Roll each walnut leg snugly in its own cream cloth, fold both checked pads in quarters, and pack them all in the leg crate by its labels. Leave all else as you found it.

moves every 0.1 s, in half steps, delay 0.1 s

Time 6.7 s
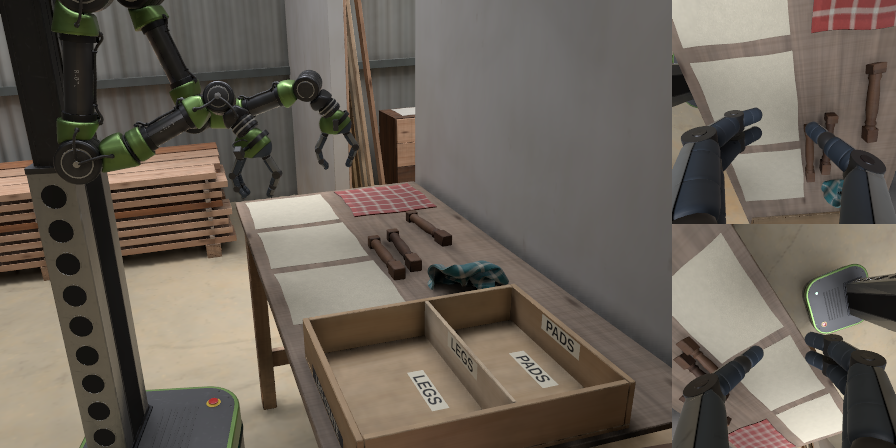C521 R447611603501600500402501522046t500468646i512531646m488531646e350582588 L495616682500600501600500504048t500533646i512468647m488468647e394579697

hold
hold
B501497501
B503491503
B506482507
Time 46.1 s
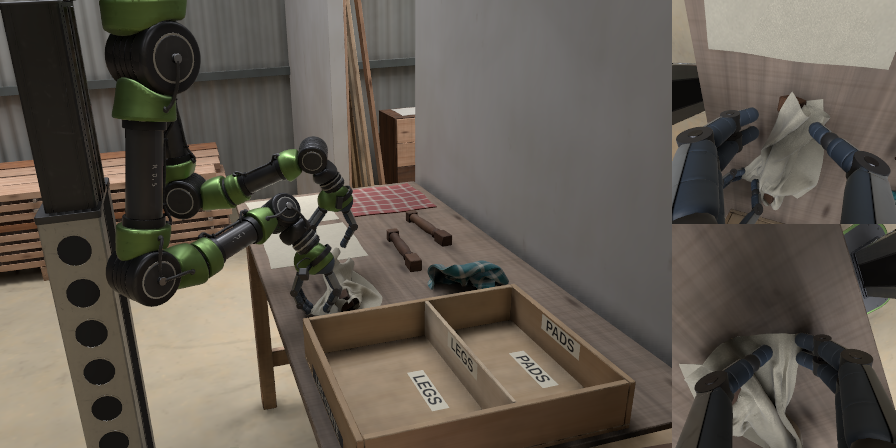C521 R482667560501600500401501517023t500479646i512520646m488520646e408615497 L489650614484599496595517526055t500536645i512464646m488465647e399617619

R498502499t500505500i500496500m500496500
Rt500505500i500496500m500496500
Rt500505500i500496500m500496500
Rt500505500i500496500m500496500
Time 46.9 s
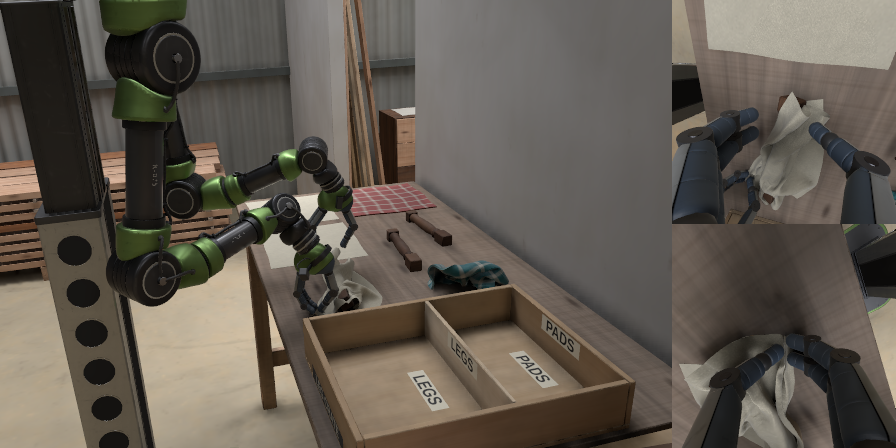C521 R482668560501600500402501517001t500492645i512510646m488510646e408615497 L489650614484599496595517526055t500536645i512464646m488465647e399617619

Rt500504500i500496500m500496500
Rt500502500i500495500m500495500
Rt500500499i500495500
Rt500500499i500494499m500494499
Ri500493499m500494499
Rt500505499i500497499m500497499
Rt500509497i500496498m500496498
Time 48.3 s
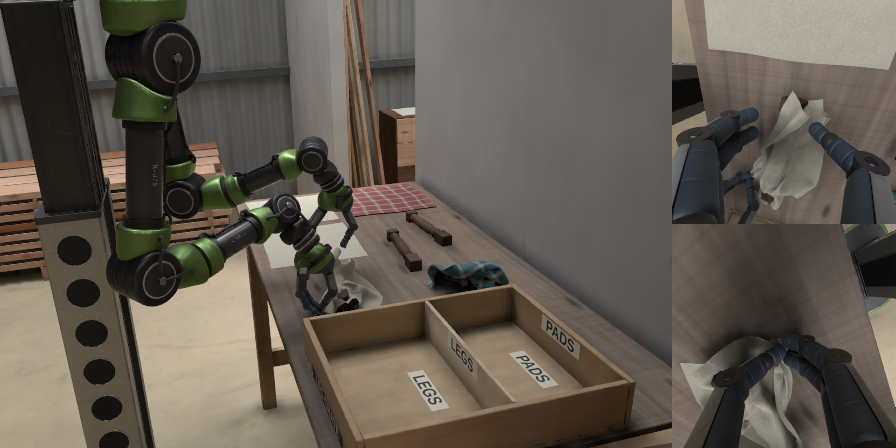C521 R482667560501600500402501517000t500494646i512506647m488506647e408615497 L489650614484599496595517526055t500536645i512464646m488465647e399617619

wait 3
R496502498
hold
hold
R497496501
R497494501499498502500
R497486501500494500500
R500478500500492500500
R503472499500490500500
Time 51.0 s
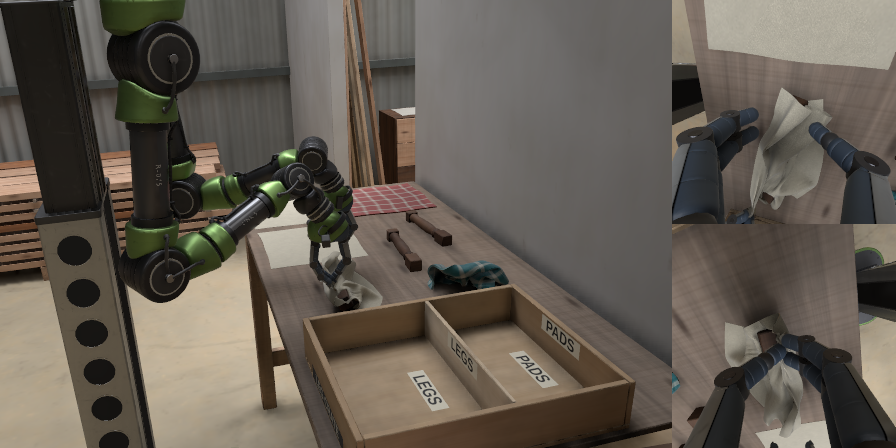C521 R490649561500600500400500495000t500494646i512506647m488506647e411616503 L489650614484599496595517526055t500536645i512464646m488465647e399617619

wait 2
R498498499
R501496498
R503492499
R504488500
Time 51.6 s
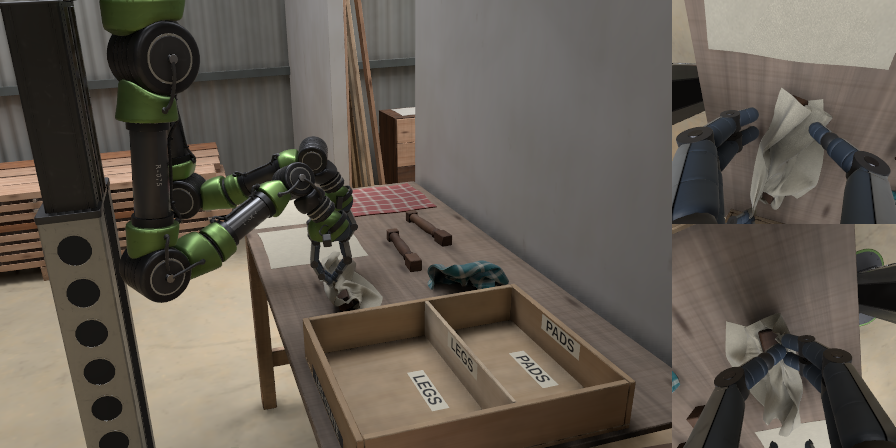C521 R491649561500600500400500494000t500494646i512506647m488506647e411616504 L489650614484599496595517526055t500536645i512464646m488465647e399617619

R504486500
R505486498
R505486498
R505486498501498498500
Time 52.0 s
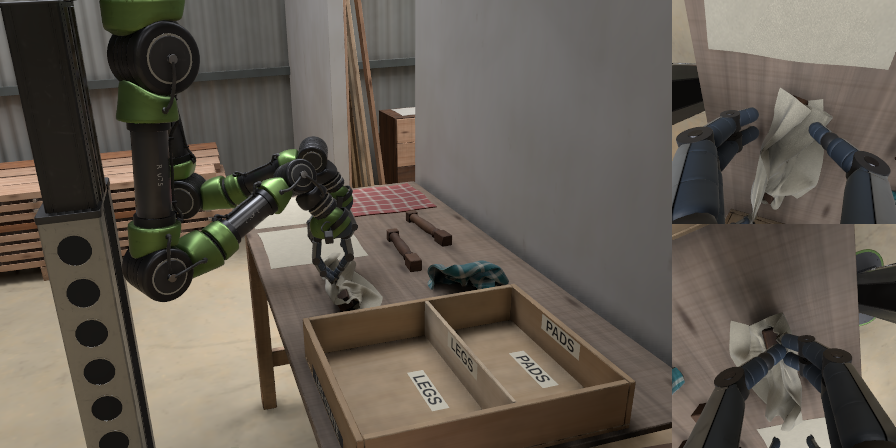C521 R492647561500600500400500494000t500494646i512506647m488506647e412616505 L489650614484599496595517526055t500536645i512464646m488465647e399617619

R505486498
R505486498
R507486499
R506486500
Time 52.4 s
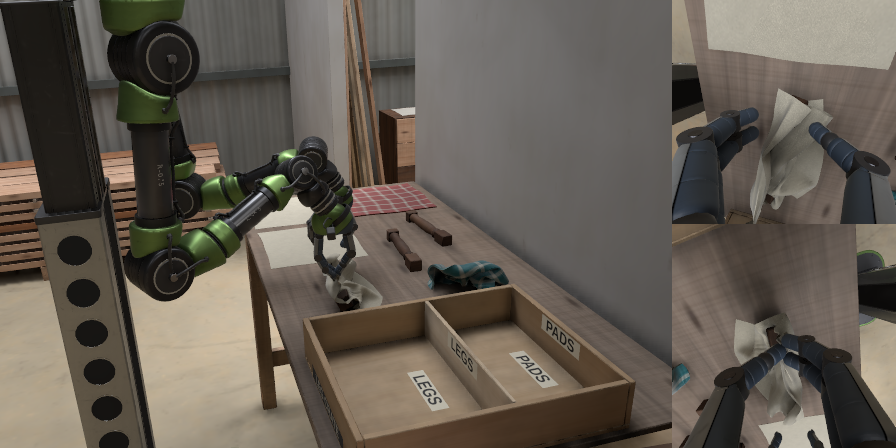C521 R493645560501600500400501493000t500494646i512506647m488506647e413616505 L489650614484599496595517526055t500536645i512464646m488465647e399617619

R506486500500498500500
R504486500
R505486498
R505486498
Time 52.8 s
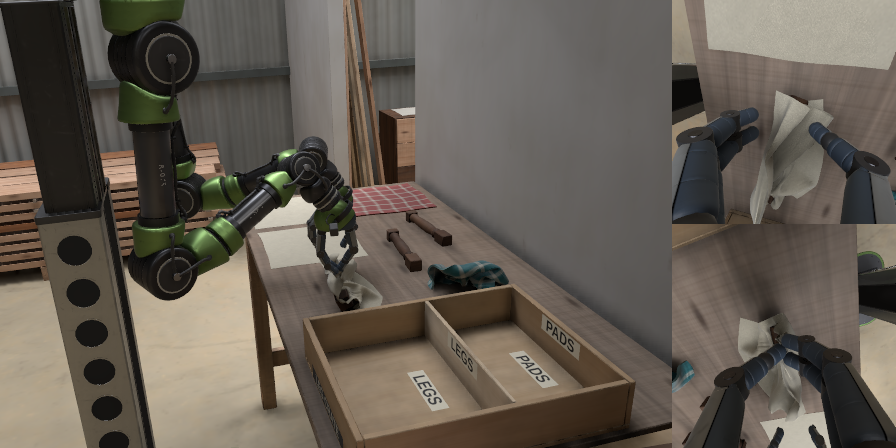C521 R494642560501600500400501493000t500494646i512506647m488506647e414616507 L489650614484599496595517526055t500536645i512464646m488465647e399617619

R505486498
R505486498500498500500
R505486498
R505488498
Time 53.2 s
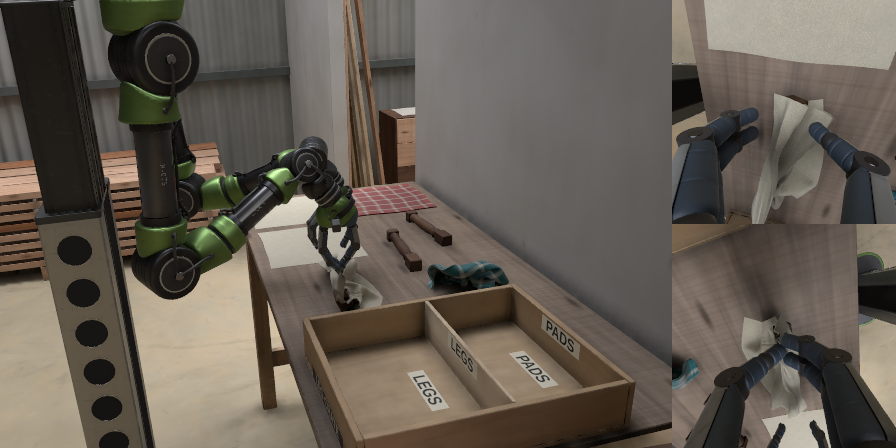C521 R495640560501600500400501492000t500494646i512506647m488506647e415616508 L489650614484599496595517526055t500536645i512464646m488465647e399617619

R505488498
R504488500
R504490500
R503492499
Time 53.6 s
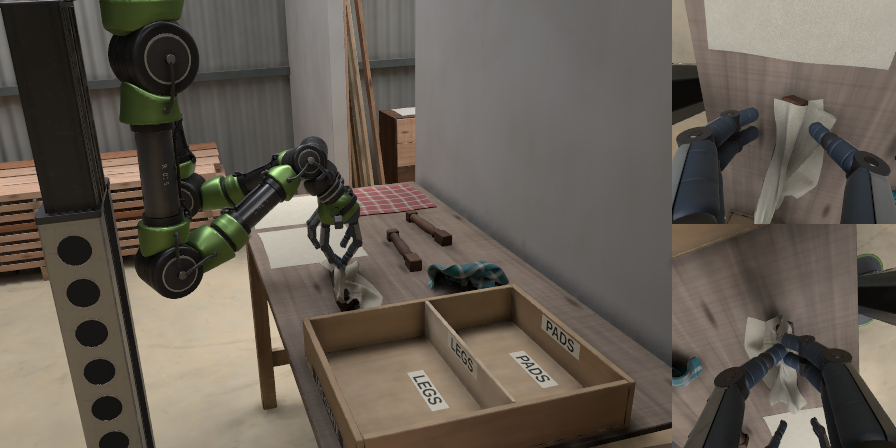C521 R497638560501600500400501492000t500494646i512506647m488506647e416617509 L489650614484599496595517526055t500536645i512464646m488465647e399617619

hold
hold
hold
hold
hold
hold
R498498499
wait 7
R498496499
hold
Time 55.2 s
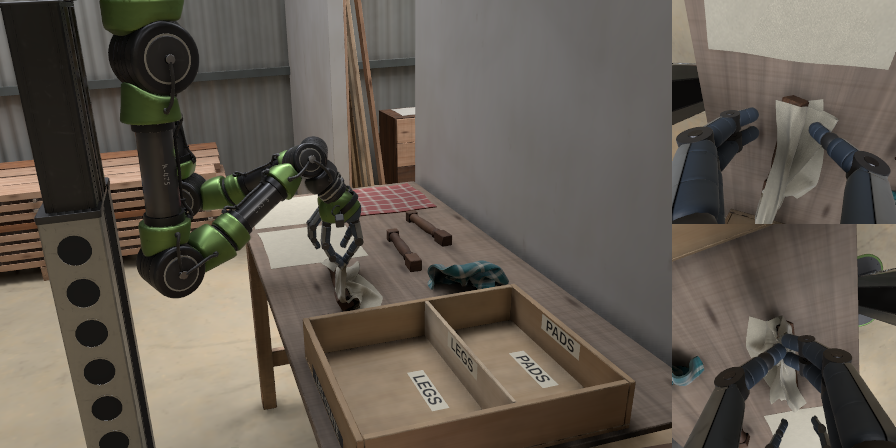C521 R497638560501600500400501492000t500494646i512506647m488506647e417617509 L489650614484599496595517526055t500536645i512464646m488465647e399617619

R500492500
R502492501
R506490502
R506488502
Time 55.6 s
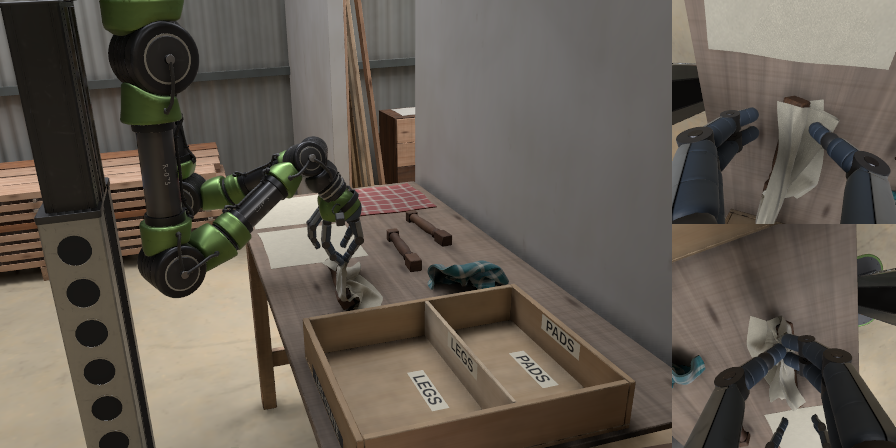C521 R497637560501600500400501492000t500494646i512506647m488506647e417617510 L489650614484599496595517526055t500536645i512464646m488465647e399617619

R506488502
R506486502
R506486502
R506486502
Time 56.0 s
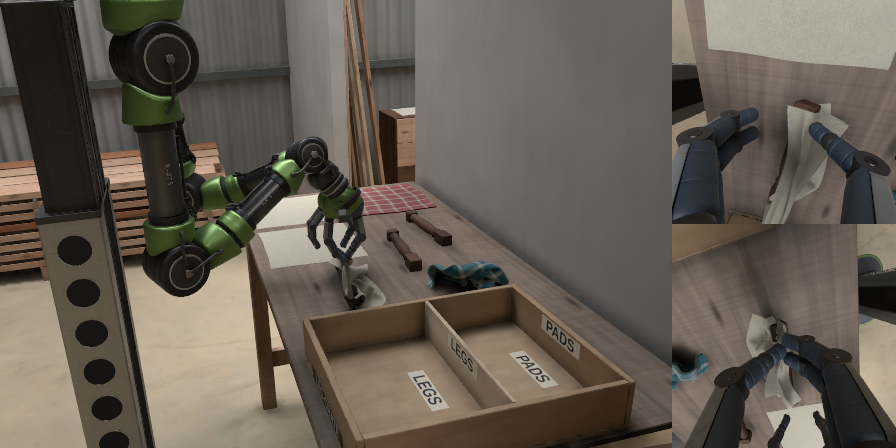C521 R499635560501600500400501492000t500494646i512506647m488506647e419617511 L489650614484599496595517526055t500536645i512464646m488465647e399617619

R506486500
R506486500
R506486500
R506488502
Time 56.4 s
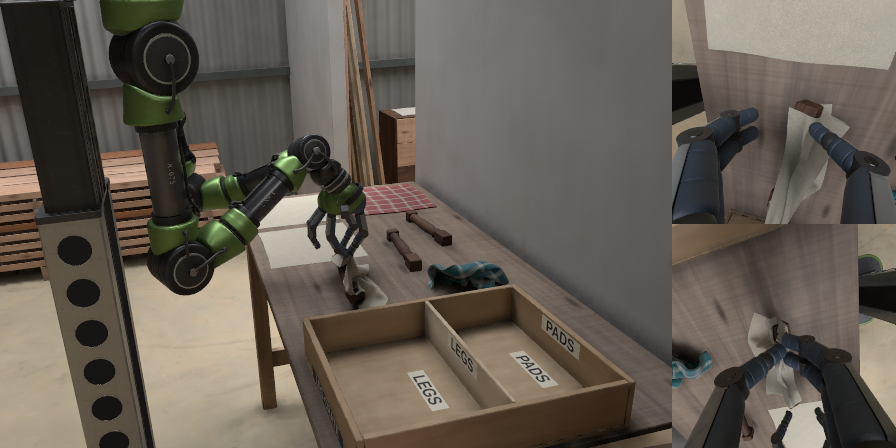C521 R500633560501600500400501492000t500494646i512506647m488506647e421617512 L489650614484599496595517526055t500536645i512464646m488465647e399617619

R506488502
R506488502
R504490502
R502492501
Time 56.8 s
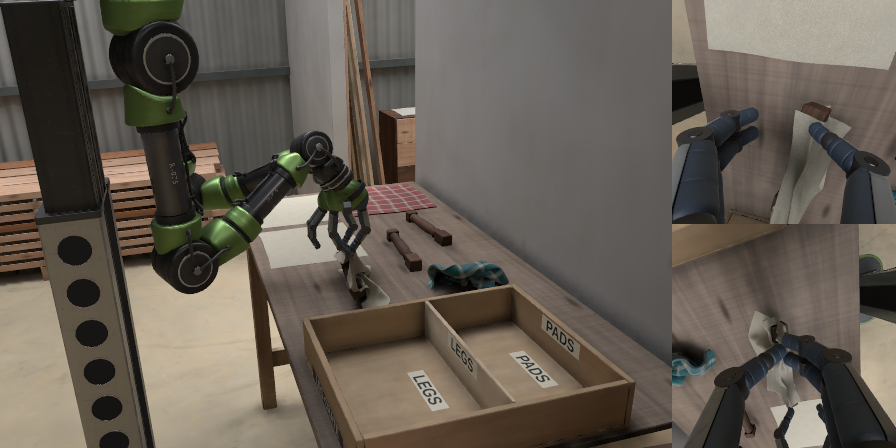C521 R501631561501600500400501492000t500494646i512506647m488506647e422617514 L489650614484599496595517526055t500536645i512464646m488465647e399617619

hold
hold
hold
hold
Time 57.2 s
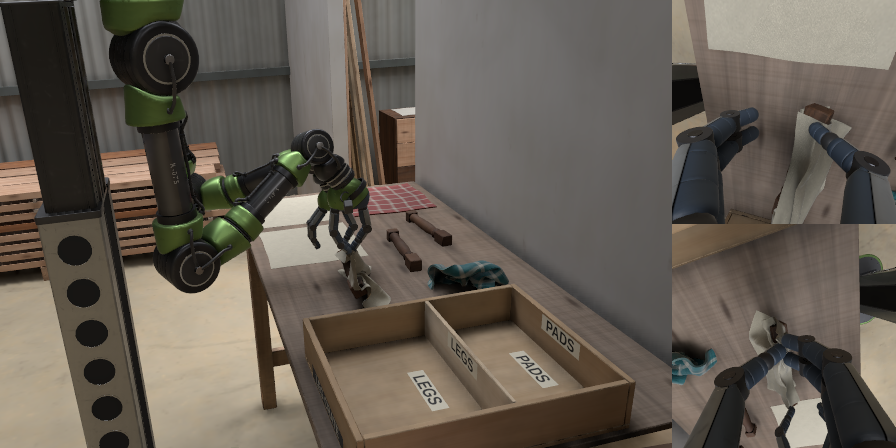C521 R502631561501600500400501492000t500494646i512506647m488506647e423617514 L489650614484599496595517526055t500536645i512464646m488465647e399617619

hold
hold
hold
hold
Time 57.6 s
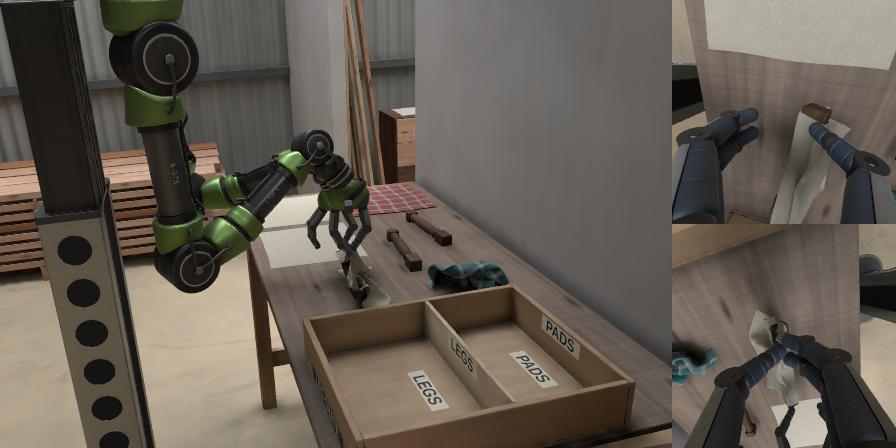C521 R502631561501600500400501492000t500494646i512506647m488506647e423617514 L489650614484599496595517526055t500536645i512464646m488465647e399617619

hold
hold
hold
hold
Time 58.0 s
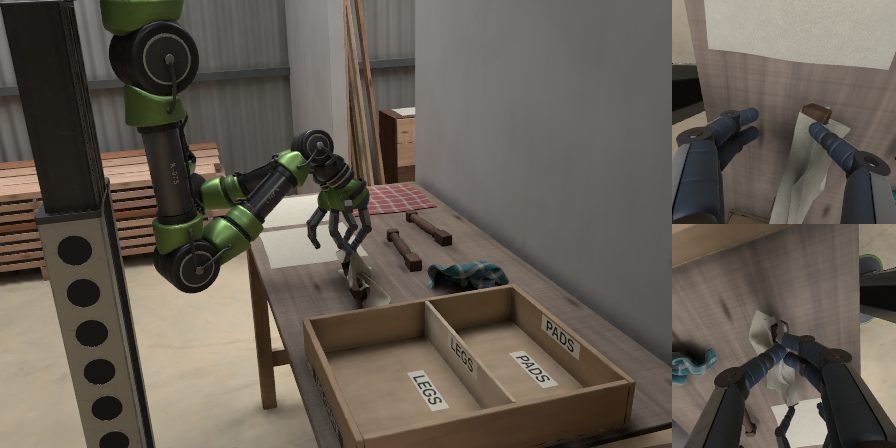C521 R502631561501600500400501492000t500494646i512506647m488506647e423617514 L489650614484599496595517526055t500536645i512464646m488465647e399617619

hold
hold
hold
R496498500 L496498500t500495500i500505500m500505500
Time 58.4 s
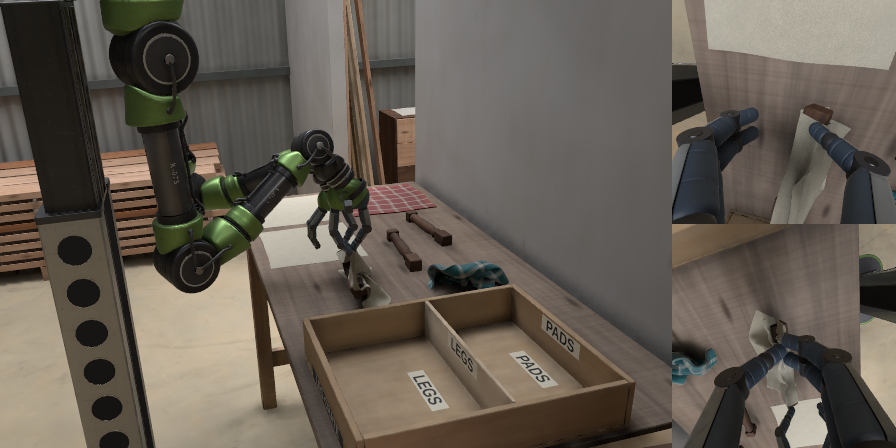C521 R502631561501600500400501492000t500494646i512506647m488506647e423617514 L489650614484599496595517526055t500536645i512464646m488465647e399617619

R494498500
R490500498 L495496502501500498500t500495500i500505500m500505500
R488500497 L494494504502500496500t500495500i500505500m500505500
R484502496 L491492505502500494500t500495500i500505500m500505500
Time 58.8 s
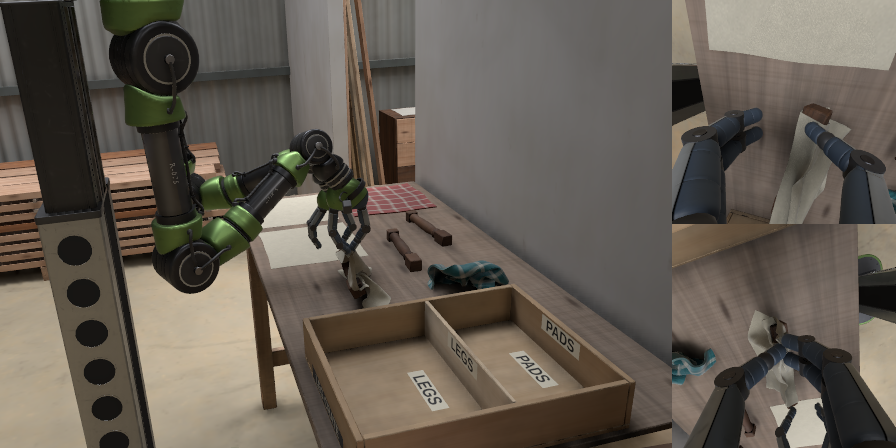C521 R501631561501600500400501492000t500494646i512506647m488506647e423617514 L489650614484599496595516526045t500531645i512469647m488470647e398617619

R483504495 L491490505t500495500i500505500m500505500
R479504494 L491490505500500494500t500495500i500505500m500505500
R479506494 L491492505500500494500t500495500i500505500m500505500
R481506494 L491492507500500494500t500496500i500505500m500505500
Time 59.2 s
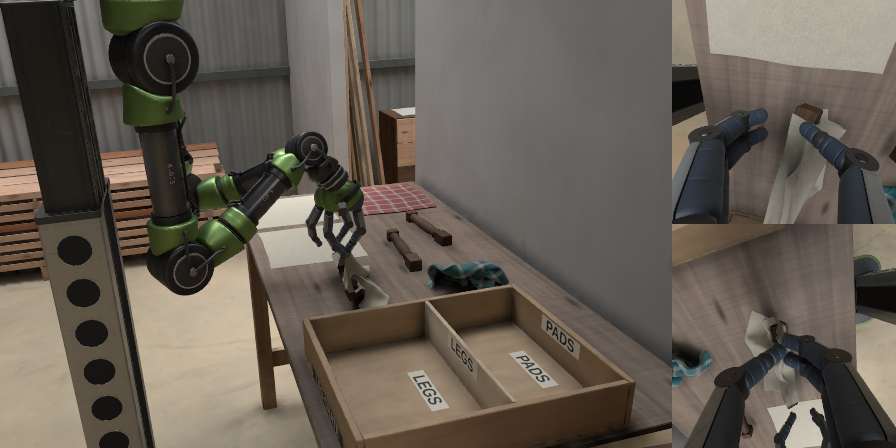C521 R498632560501600500400501492000t500494646i512506647m488506647e420617512 L488649615487599496596513526033t500525645i512475647m488476647e396617619

R481506494 L491494505502500494500t500496500i500505500m500505500
R483506495 L491496505502500494500t500496500i500505500m500505500
R483508495 L492496503502500494500t500496500i500505500m500505500
R483510495 L491498505502500494500t500496500i500505500m500505500
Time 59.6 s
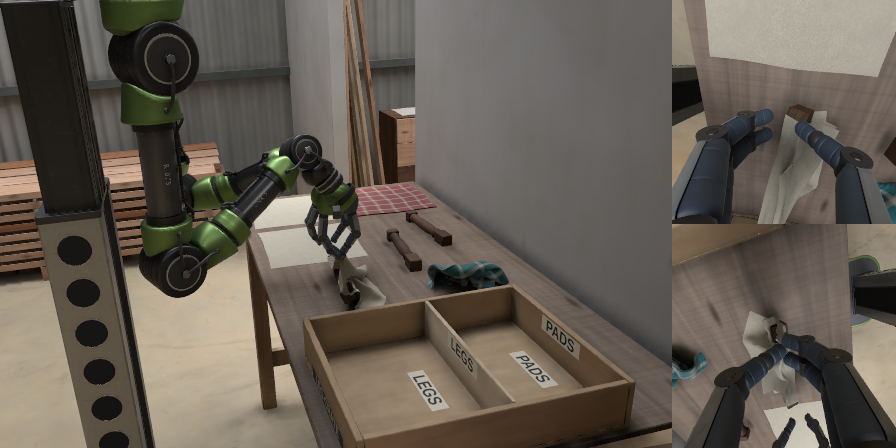C521 R495633559501600500400501492000t500494646i512506647m488506647e418617510 L487648616491600497596510526022t500520645i512481647m488481647e393617619

R483510493 L492498503502500494500t500496500i500505500m500505500
R483510493 L492500503501500492500t500496500i500505500m500505500
R483512493 L490500503t500496500i500505500m500506500
R483512493 L490500503500500494500t500496500i500505500m500506500
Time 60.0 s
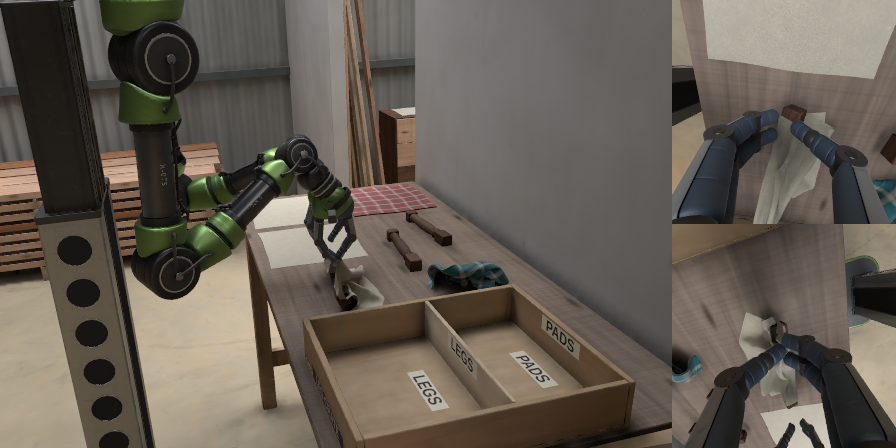C521 R493635558501600500400501492000t500494646i512506647m488506647e415616508 L486648617494600498596506526012t500515645i512486647m488487647e390617620

R485512494 L492500503502500494500t500496500i500505500m500506500
R487514495 L492502503502500494500t500496500i500505500m500506500
R488514493 L493504501502500494500t500496500i500505500
R488514493 L493504501502500494500t500496500i500505500
